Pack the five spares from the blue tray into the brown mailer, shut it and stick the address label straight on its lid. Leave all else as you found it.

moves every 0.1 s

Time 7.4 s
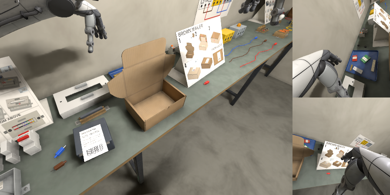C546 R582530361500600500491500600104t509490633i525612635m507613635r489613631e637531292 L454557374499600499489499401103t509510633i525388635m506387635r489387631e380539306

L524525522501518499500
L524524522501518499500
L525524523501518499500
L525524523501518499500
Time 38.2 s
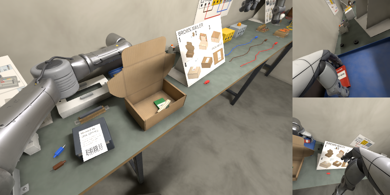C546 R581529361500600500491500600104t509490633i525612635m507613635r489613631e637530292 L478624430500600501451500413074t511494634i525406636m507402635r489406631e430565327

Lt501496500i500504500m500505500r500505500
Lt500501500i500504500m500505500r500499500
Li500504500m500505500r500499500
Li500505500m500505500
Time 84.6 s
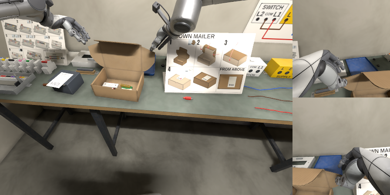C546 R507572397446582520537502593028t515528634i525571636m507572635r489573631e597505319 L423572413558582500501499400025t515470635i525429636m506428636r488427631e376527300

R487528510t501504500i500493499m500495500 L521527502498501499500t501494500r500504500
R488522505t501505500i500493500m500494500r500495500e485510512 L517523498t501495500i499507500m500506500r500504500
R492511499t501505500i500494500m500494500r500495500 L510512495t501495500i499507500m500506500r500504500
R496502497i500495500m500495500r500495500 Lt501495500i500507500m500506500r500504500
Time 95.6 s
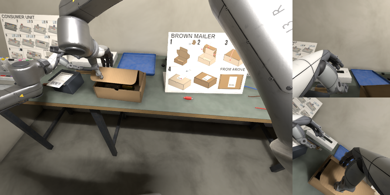C546 R451586371502599510512489599059t512513634i525589635m507589635r489589631e521497316 L415592398565561544516546413054t513485634i525414636m506413635r489413631e356572272

L506500519498514513500
Ri500500501m499500500 L513504516498514513500
L519507514499514513500e519488533
L522509513499514513500e522492534
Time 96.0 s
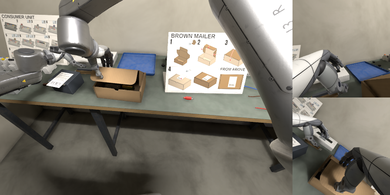C546 R451586371501599511511489599060t512513633i525589636m506589635r489589631e521497316 L419594405561574530489545411054t513485634i525414636m506413635r489413631e362563285

L524509512499514514500e524492533
L524509511499514514500
L524510511499514513500
Ri500499499 L525509511499514513500
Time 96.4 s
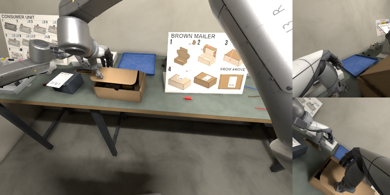C546 R451586370501599511511489599060t512513633i525589636m506589635r489589631e521497316 L428600410550585516463538415054t513485634i525414636m506413635r489413631e372560298

L525509511499514513500
L524510509499515513500
Ri499499500 L521512504499515513500
L517514498499514513500
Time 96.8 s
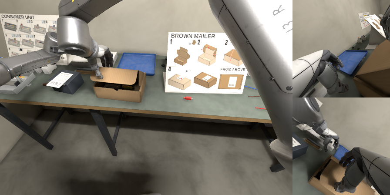C546 R451587370501599510511489599060t512513633i525589635m506589635r489589631e521497316 L437606413536593505439528426054t513485634i525414636m506413635r489413631e385557310

L511515490499514513500
L508516484499514513500
L504512482499510510500
L503508483499507506500
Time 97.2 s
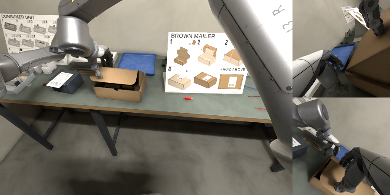C546 R451586370501599510511489599060t512513633i524589635m506589635r489589631e521497316 L439612408520598498423515438054t513485634i525414636m506413635r489413631e389555313

L501504488499504503500
Ri501500501 L501501493
hold
hold
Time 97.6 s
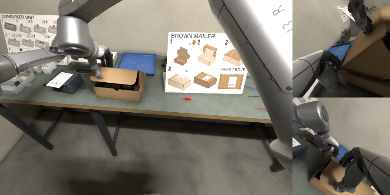C546 R451586370501599511512489599060t512513633i525589636m506589635r489589631e521497316 L439614405517598497420512441054t513485634i525414636m506413635r489413631e388555312

Ri500499500
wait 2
Re506513511
Re515524521
Re518532526 L501499499
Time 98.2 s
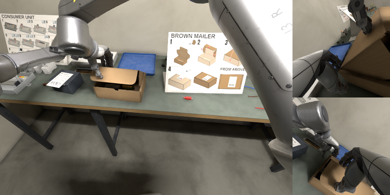C546 R451586370502599511511489599060t512513633i525589636m506589635r489589631e524500320 L439614405518598497420512441054t513485634i525414636m506413635r489413631e388555312

Ri500499499e517534525
Re516537523
Re514539521
R501500499501500500500e511539518
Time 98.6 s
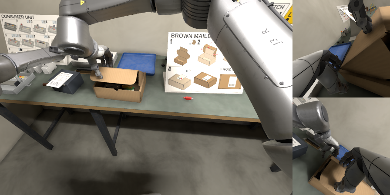C546 R451586370502599510511490599060t512513633i525589635m506589635r489589631e531514329 L439614405518598497420512441054t513485634i525414636m506413635r489413631e387555312

R502502499505500500500e505527511 L501498497
R504505500509501499500t500500501 L501499496
R504507500513502498500i500500501
R505508501514502498500
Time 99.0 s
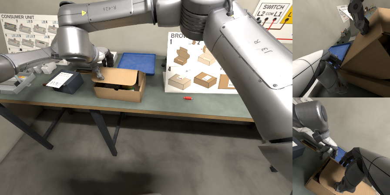C546 R452588371503598521513478597060t512513634i525588635m506589635r489589631e531519331 L439614404518598497420512441054t513485634i525414636m506413635r489413631e387554311

R505510504510501499500 L501499498500499501500
R505511508
R505513512497501500500
R504513514493501501500
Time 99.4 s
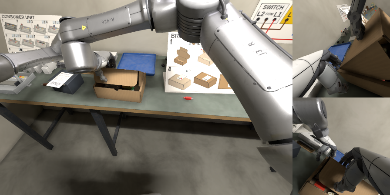C546 R453593375504596528514472595061t512512634i525589636m506589635r489589631e530522331 L439614404517599497421512440054t513485634i525414636m506413635r489413631e387554311

R503512513492500501500
R503512509494499501500t500504500i500499500r500497500
R502512501501500500500t501509500i500497500m500498500r500494500
R500514493508500499500t501511499r500495500
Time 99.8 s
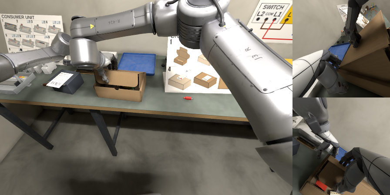C546 R454597378503597522514478596064t512509634i525589636m506590635r489587631e531525333 L439614404517599497421512440054t513485634i525414636m506413635r489413631e386554311

R499514489511500499500t501510499
R500511489510500499500t501508499r500499500
R500507492506500499500i499495499m500495499
Rt500505500
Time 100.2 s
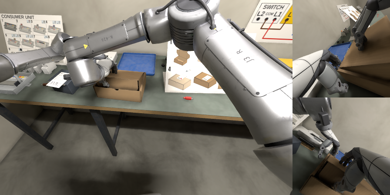C546 R453601376505593536514464592061t512513634i525590636m506591636r489586632e526526331 L439614404517599497421512440054t513485634i525414636m506413635r489413631e387554311

R501500497500500500500t500505500
Rt500505500
R501500498499500500500t500504500i500497500m500497500
R502499499495500501500t500502500i500499500m500499500r500499500
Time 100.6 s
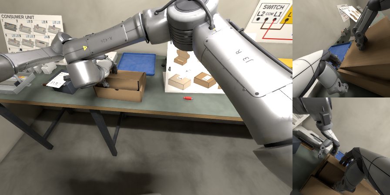C546 R453602375505593536514463592061t512513634i525589635m506590635r489586632e526526331 L439614404517599497421512440054t513485634i525414636m506413635r489413631e387554311

R503499499490500501500t500499500i500501500m500501500r500501500
R503501497486500502500
R502503495483500503500i500501500m500501500r500501500
R501505493483500503500t500501500r500501500
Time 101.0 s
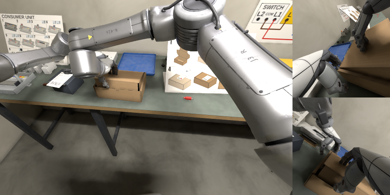C546 R454602374503598520514480597066t512511634i525591635m507594635r489587632e531527333 L439614404517599497421512440054t513485634i525414636m506413635r489413631e387554311

R501506492485500503500t500498500i500502500m499501500r500503500
R500509493488500502500t499494500i500506500m499504500r500508500
R500510495490500502500t499491500i500510500m500507500r500513500
R500507496t499492500i500510500m500508501r500512500
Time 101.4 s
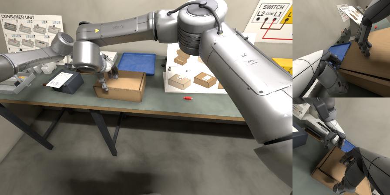C546 R453605371501600503515497599076t511506634i525597635m506600635r489595632e533531335 L439614404517599497421512440054t513485634i525414636m506413635r489413631e386554311

R501503498497500501500i500505500m500506501
Ri500501500m500506501
Ri500498501m501506501
R501501500t500501500i500497500m501501501 L501498500t500499500i500502500m500501500r500502500
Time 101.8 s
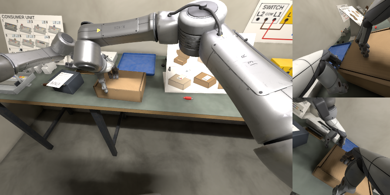C546 R453606371500600502515498599085t510501634i525602636m506602635r489602632e533532335 L439614404517599497421512440054t513485634i525414636m506413635r489413631e387554312

R503490500499498500500t501504500i500494500m501495501r500496500 L501484501501500500500t501495500i500505500m500505500r500505500
R506478502499496501500t501508500i500492500m500491500r500493500 L499469501501499499500t501492500i500508500m500508500r500508500
R514478504500491501500t502510500i500491500m500489500r500490500 L487465491505496497500t502489500i500510500m500511500r500510500
R522487506500486501500t502511500i500490500m500489500r500489500 L474472477509492496500t502490500i500506500m500510500r500507500
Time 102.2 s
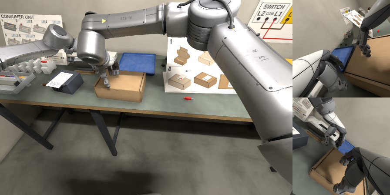C547 R457599372500600502506499600066t512510634i525592635m506592635r489594632e538528335 L435603402519598503423517438036t514476634i525423636m506423635r489422632e382549308

R525495507501483500500t502510500i500489500m500490500r500489500 L464483469512488494500t500497500i500506500m500505500r500505500
R525497509501483500500t502510500i500489500m500489500r500489500 L462492467513487493500t500498500i500504500m500504500r500504500
R525499510501483500500t502509500i500489500m500489500r500489500 L462498467513487493500i500502500m500501500
R526499510501483501500t501509500i500489500m500489500r500489500 L463499467513488493500t501487497i499507498m500505499
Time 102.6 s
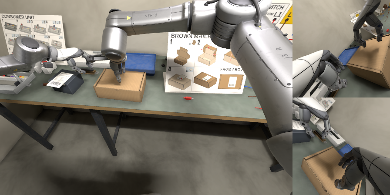C546 R467599377500600503480497598041t514522634i525578636m507579636r489580632e555527337 L420600390525593525438536430028t515472634i525428636m506428635r489427631e361548285

R526499509501482501500t501509500i500488500m500489500r500489500 L463499467513488493500t500499500i500501500m500501500
R525498509501482501500t501509500i500488500m500489500r500489500 L463499467513487493500t500497499i500503499m500502499
R524498509501483501500t502509501i500494500m500494500r500494500 L464499468513487493500t499505502i501497501m500498501
R524499509501484500500t501508500i500495499m500494499r500494499 L466500470512488493500m500499500
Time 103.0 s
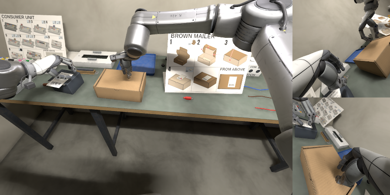C546 R477598381498600505456495590019t515532635i525566636m506568636r489568632e571529337 L405598378527584547456554429024t515469634i525430635m506429635r489428631e349557260

R524500508500485500500t500505499i499495499 L467501471512489494500
R523499508501485501500t500501500i500499500m500499500r500499500 L466501471512489494500
R522498508501486501500t500502499m500499500r500499500 L465501470513488494500
R519498507501487501500t501513496i499495498m500497499 L463500468513487493500
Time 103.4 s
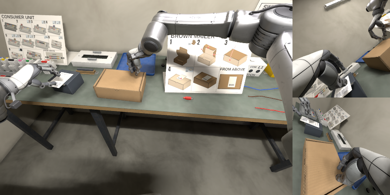C546 R486598385497600505438494578013t516536634i525564635m506565635r489566631e583533335 L391597366525572565472570434026t515471635i525428636m506429635r489428631e348578237

R513499505501491500500t500501500i500501500m500499500 L465506472512488494500
R507500502500496500500t500503499i500497499m500499499 L472517483510490495500
Rt500507498i500495499m500497499 L484525495506493497500
Rt499497502i500502501m500501501 L495528505
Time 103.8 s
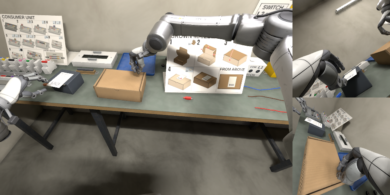C546 R488598386496600505434494574000t518544632i524559634m506562634r489565631e587535334 L381603362520562576484579440026t515471635i525428636m506429635r489428631e357601224

Rt499495502 L501521507
L502511504
Rm500501500 L502503500
hold
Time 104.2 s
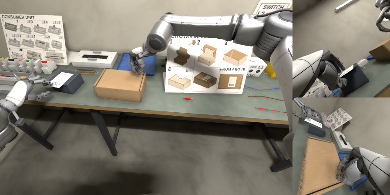C546 R488598386496600505434494575012t516537634i524565636m507565635r489565631e587535334 L382608363520562576484579440026t515471635i525428636m506429635r489428631e360606225

hold
hold
L503500508t501497500i500503500m500501501r500502500
L505500515t501493500i500506500m500504500r500505500
L506500518m500505500r500505500
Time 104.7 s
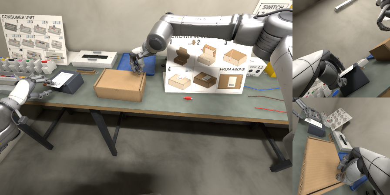C546 R488598386496600505434494575012t516537634i524565636m507565635r489565631e587535334 L382609367520562576484579440021t515468635i525431636m506430636r489429631e360607229

L506500516500499500500t501494500i500506500m500506500r500505500
L504499509t501495500i500506500m500505500r500505500
L502498502t501495500i500506500m500505500r500505500
Lt501495500i500506500m500506500r500506500
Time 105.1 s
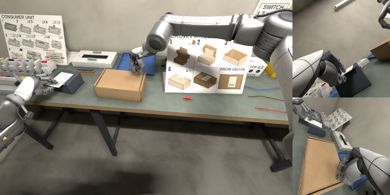C546 R488598386496600505434494575012t516537634i524565636m507565635r489565631e587535334 L384609371520562576485578440007t517461635i525438636m506437635r489436632e360607233

Lt501495500i500506500m500505500r500506500
Lt501495500i500502500m500505500r500506500
Lt500497498i499504498m500501499r500507500
Lt501492497i498506497m500502498
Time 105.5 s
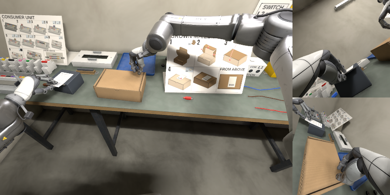C546 R488598386496600505434494575012t516537634i524565636m507565635r489565631e587535334 L384609371519562576485579440002t517459635i526440636m506440636r489443632e360607233

Lt501489496i498508497m500503498r500503499
Lt501488496r500503498
Lt501489496m500503499r500504498
Lt501490496i499508497r500504498
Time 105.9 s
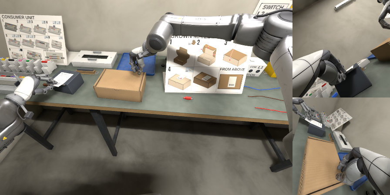C546 R488598386496600505434494575012t516537634i524565636m507565635r489565631e587535334 L384608371519562576485579440000t517456634i525441636m507440635r488443632e360607233

L501499499t500491497
L501493500t500491497
L501485500t500491497r500503499
L501477499t500491497
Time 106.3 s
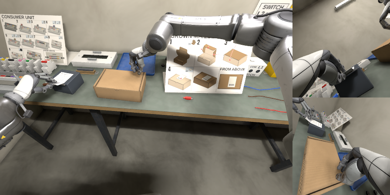C546 R488598386496600505434494575012t516537634i524565636m507565635r489565631e587535334 L384606372519562576485579440000t518456633i525443635m507441635r488445631e359605234

L501472499t500492498
L501469498t499493497i499505498
L502467498t499493497m500503498
L501468498t499493497
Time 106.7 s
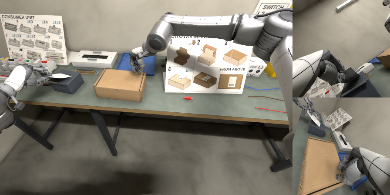C546 R488598386496600505434494575012t516537634i524565636m507565635r489565631e587535334 L384594371519562576485578440000t518455633i525443635m507441635r488446631e353594234

L501471499t499493498
L501481499t499493498
Lt499493498
Lt499493497
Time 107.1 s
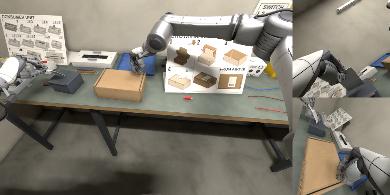C546 R488598386496600505434494575012t516537634i524565636m507565635r489565631e587535334 L384586371519562576485578440000t518455633i525443635m507441635r488446631e350587235

Lt499493497
L503498499501500500500t499493498
L517493499502500500500t499493498
L532488499504499499500t499493498
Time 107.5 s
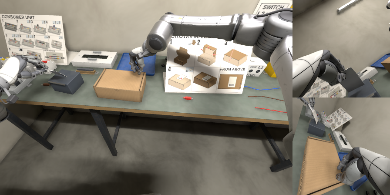C546 R488598386496600505434494575012t516537634i524565636m507565635r489565631e587535334 L386585371519561577485579441000t518455633i525443635m507441634r488446631e351588235

L546483500505498499500t499493497e504506517
L552481500506498499500t499493497e505505523
L555481500506498499500t499493498e507506528
L556484500506498499500t498493498
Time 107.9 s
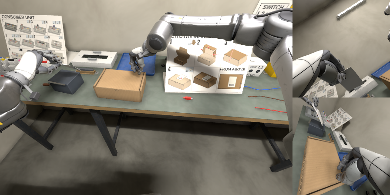C546 R488598386496600505434494575012t516537634i524565636m507565635r489565631e587535334 L406578372518554582488584447000t518455633i525443635m507441634r488446631e352590243

L558489500505498499500t498493498
L559494500505499499500t498493497
L558500500505499499500t498493497e527528538
L557505500505499499500t498493498e532531537
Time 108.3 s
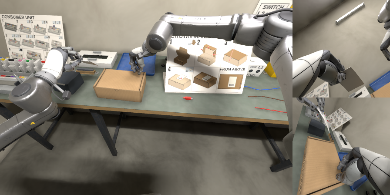C546 R488598386496600505434494575012t516537634i524565636m507565635r489565631e587535334 L430576373516548586491588453000t518455633i525443635m507441634r488446631e361600258

L557512500504499499500t498493498e537534534
L556516500503499499500t498493498e542536529
L555518500503499500500t498493498e546536525
L553519500503499500500t498493498e546533520
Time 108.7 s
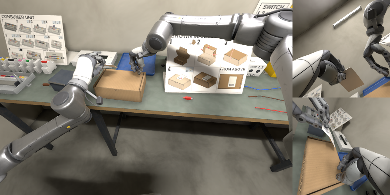C546 R488598386496600505434494575012t516537634i524565636m507565635r489565631e587535334 L453582374514543589493590458000t518455634i525443635m507441634r488446631e377614270

L540521500t498493498e536527510
L525522499501500500500t498493497e524519500
L510522498499500500500t498493497e510511495
L502520497496500500500t498493497
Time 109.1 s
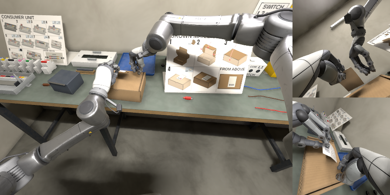C546 R488598386496600505434494575012t516537634i524565636m507565635r489565631e587535334 L465591374513542590493591459000t518455633i525443635m507441634r488446631e388623272

L499519495493501501500t498493498
L500517495491501502500t498493498
L500513495491500501500t498493498
L500509496491500501500t497493498
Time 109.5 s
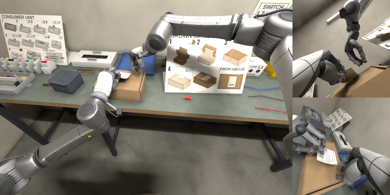C546 R488598386496600505434494575012t516537634i524565636m507565635r489565631e587535334 L465599372513552584492586449000t518455634i525443635m507441634r488446631e387623271

L500505497493500501500t497493498
Lt497493498
L500500499t497493497
Lt497493497m499504499
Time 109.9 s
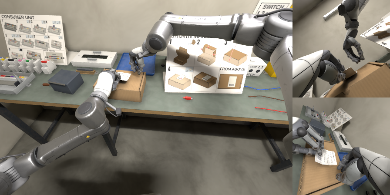C546 R488598386496600505434494575012t516537634i524565636m507565635r489565631e587535334 L465601371513557581491582444000t518455634i525443635m507441634r488446631e386622272

Lt497493497
Lt497493498
R498499499 Lt497492498
R489501501 Lt497492497
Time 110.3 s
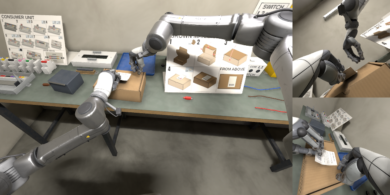C546 R487598386496600505434494575012t516537634i524565636m507565635r489565631e586535334 L464601372513557581491582444000t518455634i525443635m506442635r488446631e386622272

R478503504 Lt497492497
R471504506 Lt497492497
R468504506 Lt497492497
R468505506501499500500 Lt497492497
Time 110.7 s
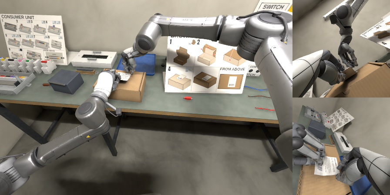C546 R477600388496600505434494575012t516537634i524565636m507565635r489565631e576537337 L465601371513557581491582444000t518455634i525443635m506442635r488446631e386622272

R471506506 Lt497492497
R480509504 Lt496492497
R489511502 Lt496492497
R496512500 Lt496492497
